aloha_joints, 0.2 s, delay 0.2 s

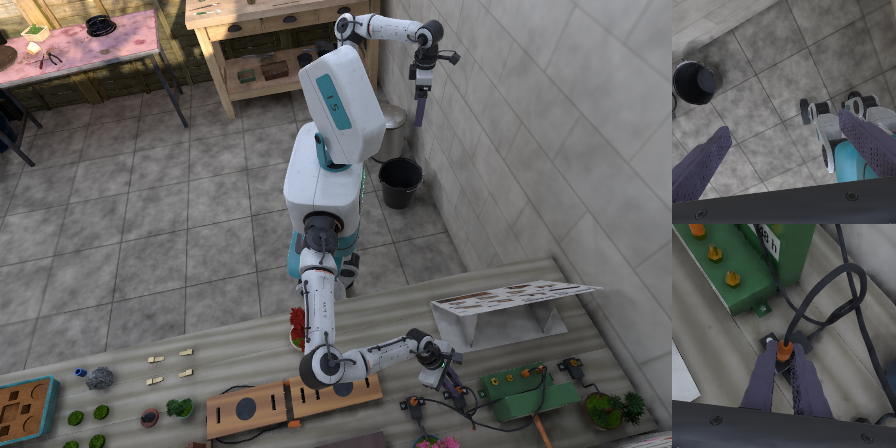R joints 77 84 -107 112 36 -49 79, 470 -484 54, 54 -24 -81, -39 -92 1, 17. L joints 0 129 33 109 -41 101 -144, 306 316 441, 0 0 -100, 0 -100 0, 128. Torso joints 396. Base. Camera 203 -734 1273, -12 55 -83, 99 12 -6
[0.006, 2.257, 0.574, 1.899, -0.720, 1.771, -2.514, 1.00, 1.345, 1.464, -1.875, 1.962, 0.622, -0.852, 1.373, 0.13, 0.396, 0.000, 0.000, 0.000]

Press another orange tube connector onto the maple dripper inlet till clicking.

[0.002, 2.263, 0.577, 1.893, -0.718, 1.771, -2.516, 1.00, 1.340, 1.465, -1.876, 1.955, 0.628, -0.837, 1.361, 0.00, 0.395, 0.000, 0.000, 0.000]
